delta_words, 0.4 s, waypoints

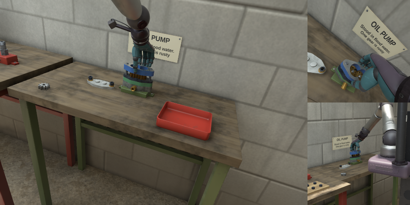R -28 277 802, 0 100 0, 25 0 97, 51, tips 16 15 124, 21 82 125, 4 81 125, -12 79 122, -27 76 109. Base. Camera 389, 7 47 88, 99 -14 0

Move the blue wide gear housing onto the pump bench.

R left 4 up 50 away 4 tipaway 0 close 14t504549481i499471494m500482496r500493499l500500500 B500500500
